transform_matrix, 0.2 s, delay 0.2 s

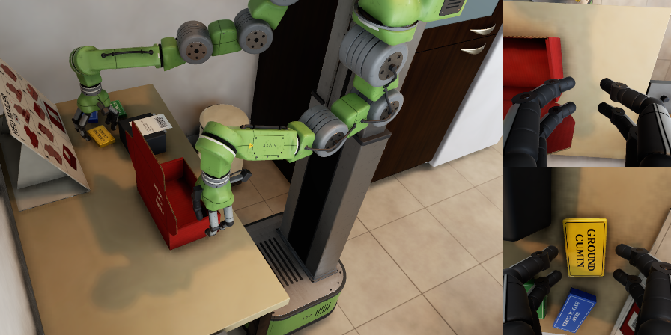R 592 -350 31, -1 0 -100, 98 22 -1, 70, tips 19 -43 146, 18 43 147, -18 43 146, -18 -43 147. L 474 231 174, 0 -3 -100, -2 100 -3, 30, tips 18 23 146, 18 -23 147, -18 -22 146, -18 23 147. Base. Camera 814 858 1062, -40 -59 -70, -87 47 11
right matrix: -0.215 0.977 -0.009 0.592 0.977 0.215 0.002 -0.350 0.004 -0.008 -1.000 0.031; gripper: 0.070; thumb: 0.019 -0.043 0.146; index: 0.018 0.043 0.147; middle: -0.018 0.043 0.146; ring: -0.018 -0.043 0.147
left matrix: -1.000 -0.021 0.000 0.474 -0.021 0.999 -0.033 0.231 0.001 -0.033 -0.999 0.174; gripper: 0.030; thumb: 0.018 0.023 0.146; index: 0.018 -0.023 0.147; middle: -0.018 -0.022 0.146; ring: -0.018 0.023 0.147
base: 0.000 0.000 0.000

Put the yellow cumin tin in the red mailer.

right matrix: -0.216 0.976 -0.004 0.591 0.976 0.216 0.000 -0.350 0.001 -0.004 -1.000 0.019; gripper: 0.071; thumb: 0.018 -0.043 0.146
left ring: -0.018 0.023 0.146
